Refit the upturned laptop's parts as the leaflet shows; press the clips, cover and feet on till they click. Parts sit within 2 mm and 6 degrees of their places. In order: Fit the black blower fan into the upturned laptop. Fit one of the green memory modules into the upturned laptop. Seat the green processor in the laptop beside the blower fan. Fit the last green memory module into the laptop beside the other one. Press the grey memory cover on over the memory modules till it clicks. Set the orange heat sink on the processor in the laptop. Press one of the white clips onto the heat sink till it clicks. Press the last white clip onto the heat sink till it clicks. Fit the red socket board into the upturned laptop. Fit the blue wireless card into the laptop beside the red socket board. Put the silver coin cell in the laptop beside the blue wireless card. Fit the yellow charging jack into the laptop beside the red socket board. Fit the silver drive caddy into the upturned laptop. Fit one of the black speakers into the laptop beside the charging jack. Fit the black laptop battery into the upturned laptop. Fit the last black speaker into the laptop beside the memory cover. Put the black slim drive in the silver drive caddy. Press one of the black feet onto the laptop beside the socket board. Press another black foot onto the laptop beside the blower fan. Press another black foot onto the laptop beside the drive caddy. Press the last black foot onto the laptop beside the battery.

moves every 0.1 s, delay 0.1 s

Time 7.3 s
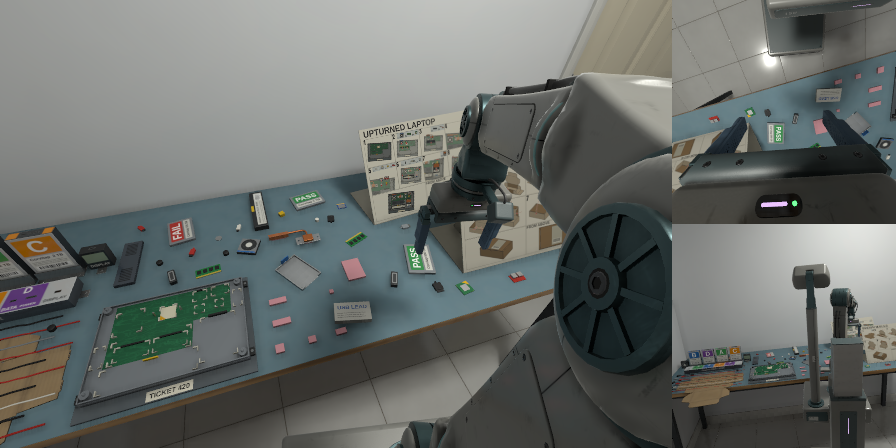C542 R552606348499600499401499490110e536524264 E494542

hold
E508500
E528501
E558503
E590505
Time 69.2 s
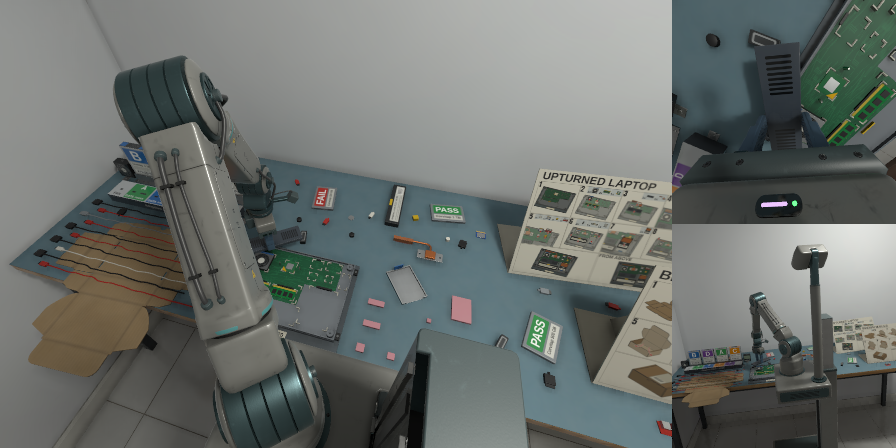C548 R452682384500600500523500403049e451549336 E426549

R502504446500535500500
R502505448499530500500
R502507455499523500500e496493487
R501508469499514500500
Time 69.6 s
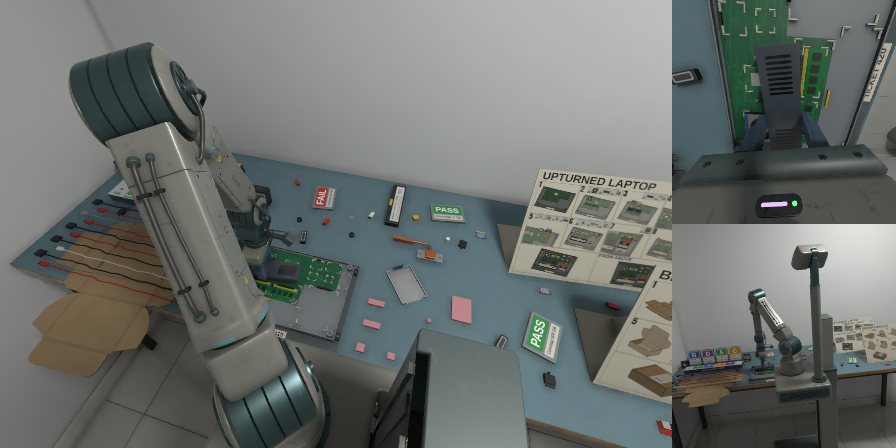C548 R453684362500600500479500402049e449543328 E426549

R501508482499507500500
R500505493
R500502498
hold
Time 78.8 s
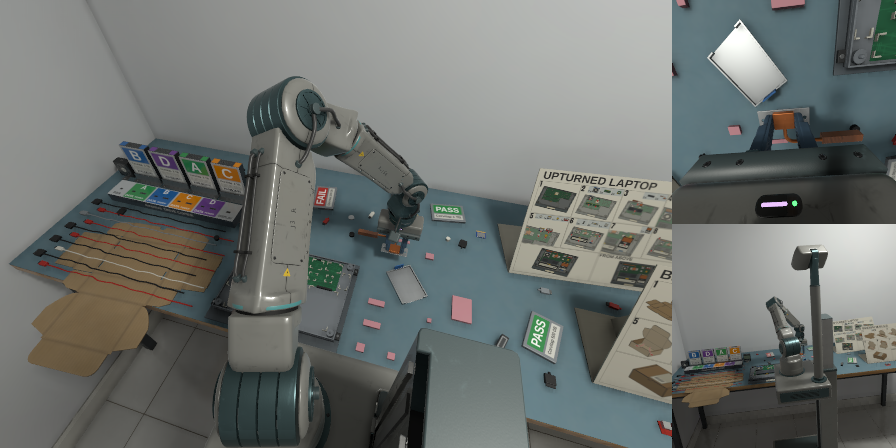C548 R535682382500600500404500528029e477560352 E426549

R437499493
R436500493
R436501494
R436501494
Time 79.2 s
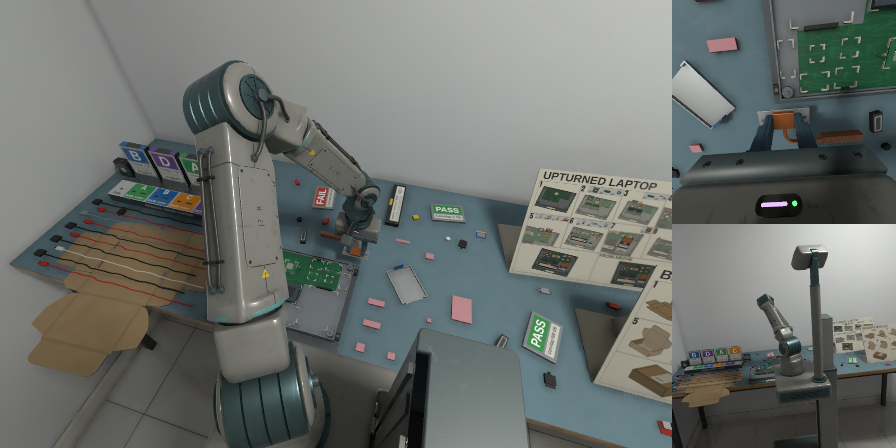C548 R507681378500600499404500528029e460554345 E426549

R436502493
R438502493e462496480
R444503494
R452504495
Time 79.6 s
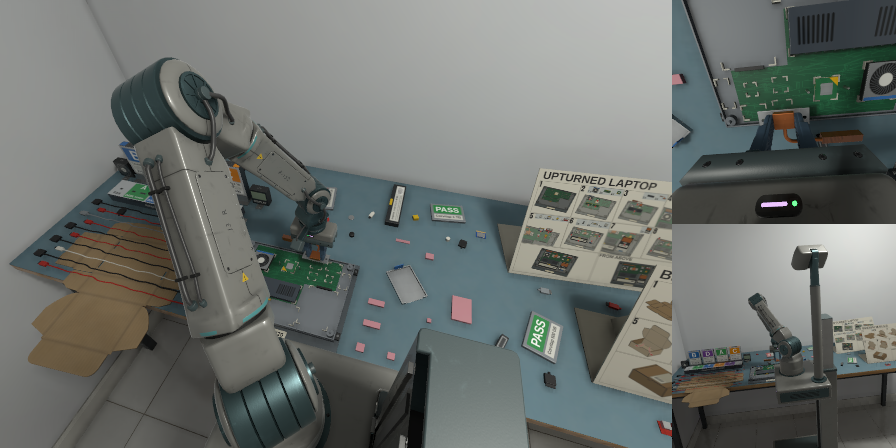C548 R478682375500600499404501528029e444552336 E426549

R467505496
R481505497
R492503499
hold
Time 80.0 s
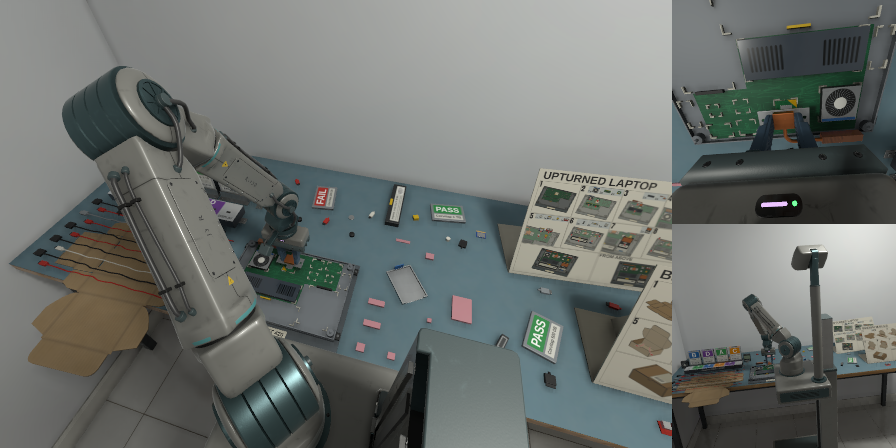C548 R468684374500600499404500528029e439553334 E426549

hold
hold
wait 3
R500505500501499500500
R500509500
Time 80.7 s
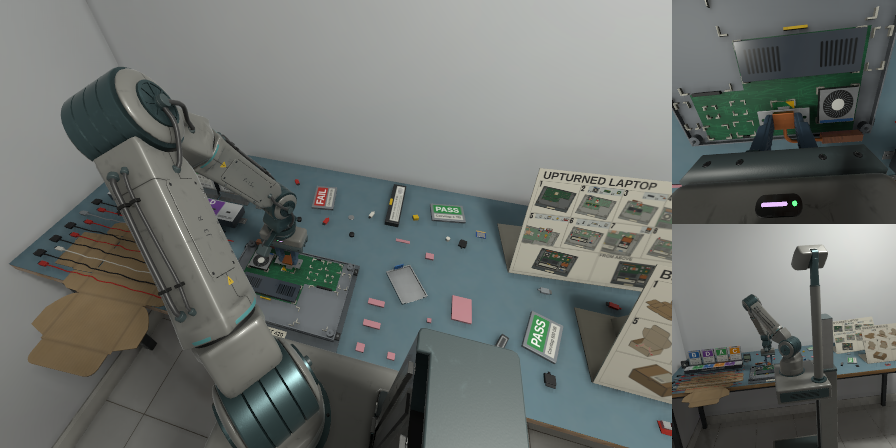C548 R468684374500600499404500528029e439553334 E426549

R500510499
R500509500
R500507500
R500505500
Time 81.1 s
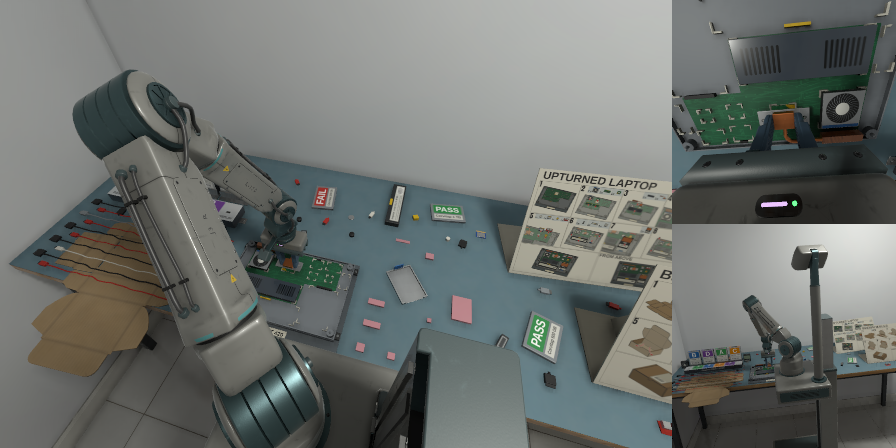C548 R468689374500600500404500527029e440555337 E426549

R500503500
hold
hold
R500501500500499500510
R500501500500499500504
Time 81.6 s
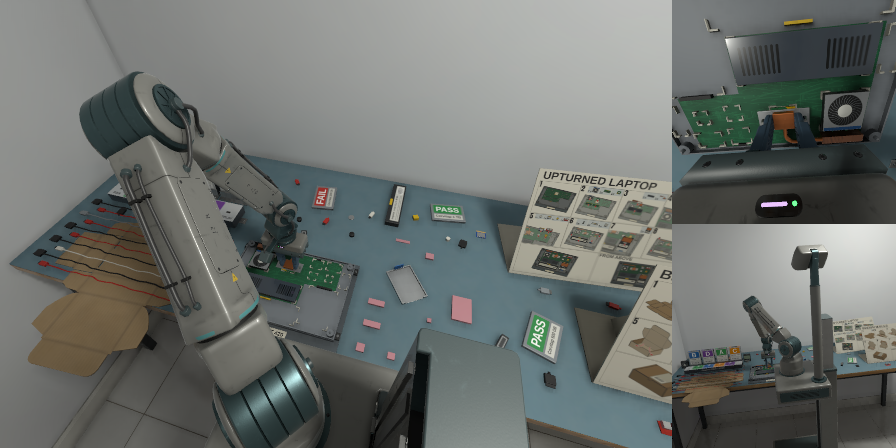C548 R468690374500600500404500527029e440555338 E426549

hold
hold
hold
hold
R500491500
